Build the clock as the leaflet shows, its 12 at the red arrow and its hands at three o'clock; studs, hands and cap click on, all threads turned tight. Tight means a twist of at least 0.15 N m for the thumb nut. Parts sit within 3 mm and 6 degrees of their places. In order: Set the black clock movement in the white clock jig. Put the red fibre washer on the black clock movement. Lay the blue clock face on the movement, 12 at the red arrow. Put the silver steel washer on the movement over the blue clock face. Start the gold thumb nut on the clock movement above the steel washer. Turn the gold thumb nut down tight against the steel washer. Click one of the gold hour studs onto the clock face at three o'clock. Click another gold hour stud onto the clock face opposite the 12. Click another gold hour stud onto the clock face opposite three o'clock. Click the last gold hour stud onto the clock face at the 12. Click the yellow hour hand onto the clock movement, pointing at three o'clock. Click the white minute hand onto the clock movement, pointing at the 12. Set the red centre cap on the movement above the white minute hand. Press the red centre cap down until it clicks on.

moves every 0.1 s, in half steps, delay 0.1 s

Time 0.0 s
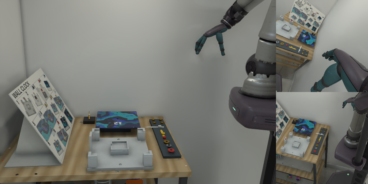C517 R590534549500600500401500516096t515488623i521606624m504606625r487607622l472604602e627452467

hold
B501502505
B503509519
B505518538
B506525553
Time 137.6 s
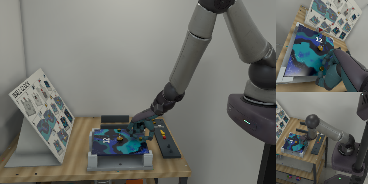C517 R510610470500600500406500533013t518527606i518566608m507544567r490542559l478540553e556481429

R524454605500496500500i500499500m500500505r500498505l501499504
R531468636500494500500t500501500r500500504l501499504
R535484649500494500500r500500502l500500503e484484631
R536494656500494500500r500500502e480500628
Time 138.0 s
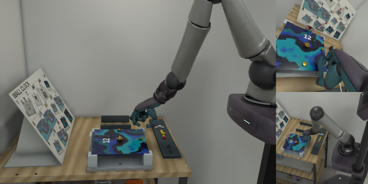C517 R513604486500600500405500531012t517528607i518566608m507543573r490541564l479539558e558474443

R538498656500494500500
R538500656500494500500m500500501
R538500656500494500500
R538500656500494500500e495524613
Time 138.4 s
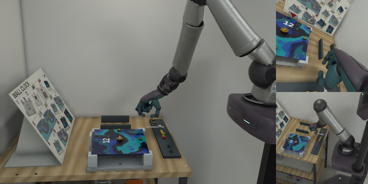C517 R518603508500600500404500528011t517528607i518566608m507543574r490541566l479539559e555474464

R537508652500494500500e490536606
R536522645500494500500e484552603
R533544625
R526570593500496500500
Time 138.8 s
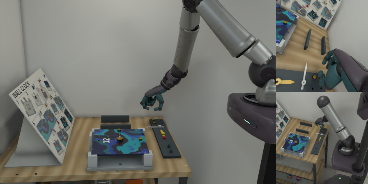C517 R524606536500600500403500525011t517529607i518566608m507543574r490541566l479539559e554479482

R517574557
R508556528
R504530511
hold
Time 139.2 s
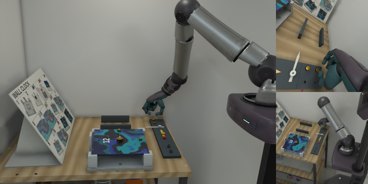C517 R527616546500600499403500523011t517529607i518566608m507543574r490541566l479539559e550491494

R502504498
hold
hold
hold
hold
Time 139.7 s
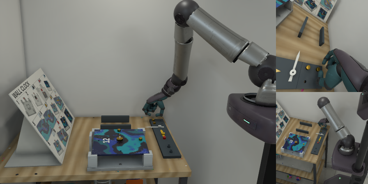C517 R527617546500600500403500523011t517529607i518566608m507543574r490541566l479539559e549492495

hold
R503498496
hold
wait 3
R500510498
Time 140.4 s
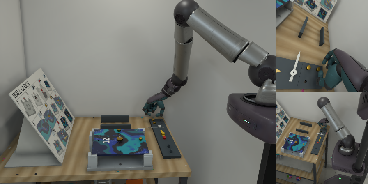C517 R527617545500600500403500523011t517528607i518566608m507543574r490541566l479539559e549492495

R500520498
R500528498
R502526498
R502520498
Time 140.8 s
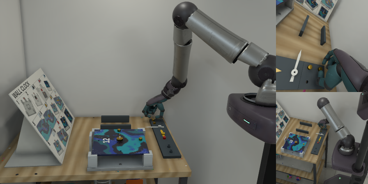C517 R526620545500600500403500523011t517529607i518566608m507543574r490541566l479539559e548494496

R502514498
R502508500
hold
hold
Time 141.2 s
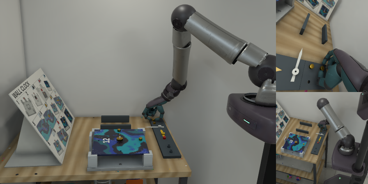C517 R526623545500600500403500523011t517529607i518566608m507543574r490541566l479539559e547496497

hold
Rt500505500i500495500
hold
Ri500495500
Ri501495500
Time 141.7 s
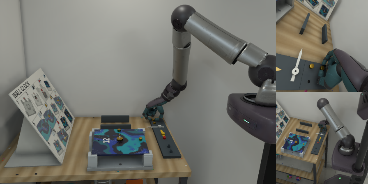C517 R527623545500600500403500523006t517532607i518562608m507543574r490541566l479539559e547497497

Ri501495500
Rt500498500i501495500
Rt500499499i500499499m500500499
Rt500503498i500498498m500500497r500500498l500500498
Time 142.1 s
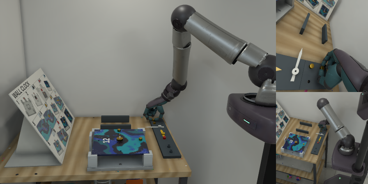C517 R527623545500600500403500523004t517532607i519558609m507543574r490541566l479539559e547497497

R502498498t501506497i501497497r500500497l501500497
R502492498t501505498m500500497
R502482498t501505498i501494497m500500497r500500497l501501497
R502468498m500500497r500500497
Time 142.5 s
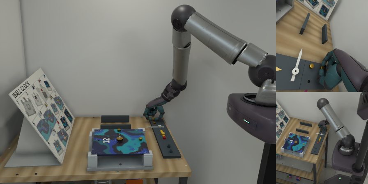C517 R527623545500600500403500523002t518534606i519558608m507543571r490541563l479539557e547496497

R501450496m500500497l500500498
R496422485t500503499i500496498m500500497r499500497l500500498
R491400468t500502499i501497499m500500497
R480404436m500501498r500501498l500501499
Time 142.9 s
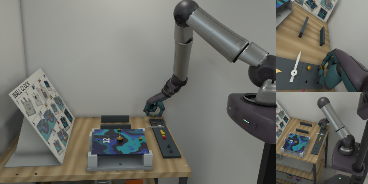C517 R526616545500600500403500523002t518534606i518558608m507544568r490541560l479540554e550491494

R470426406
R460458382r500501500e517446407
R457480372e509462406
R456492366i500496498e502474407
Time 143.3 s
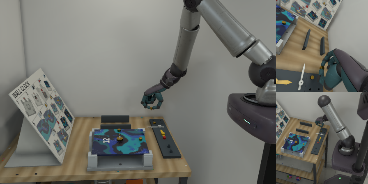C517 R522603532500600500403500523003t518534606i519558608m507544566r490541558l479540553e555478482

R456498366
R456498366t500503499i500495498r500501499
R456500366m500500499l500501499
R456498366
